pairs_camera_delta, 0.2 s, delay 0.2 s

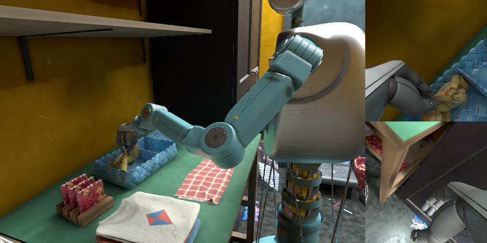R 495 98 1382, 36 92 15, -85 26 46, 42, tips 15 18 124, 21 75 126, 4 75 125. L -212 102 941, -22 87 43, 83 40 -39, 0, tips 14 -34 125, 21 -49 125, 4 -49 125. Base. Camera 1258, -5 -95 -30

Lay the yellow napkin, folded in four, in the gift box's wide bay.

R: position x=+0 y=+0 z=+0 thumb thumb_x=+0 thumb_y=+0 thumb_z=+0 index index_x=+0 index_y=+0 index_z=+0 middle middle_x=+0 middle_y=+0 middle_z=+0 | L: position x=+35 y=+36 z=-9 rotation rx=+4.5 ry=-2.4 rz=+7.1 thumb thumb_x=+1 thumb_y=-12 thumb_z=-4 index index_x=-1 index_y=+7 index_z=-3 middle middle_x=+0 middle_y=+3 middle_z=-2 | base forward=+0 left=+0 turn_left=+0.0
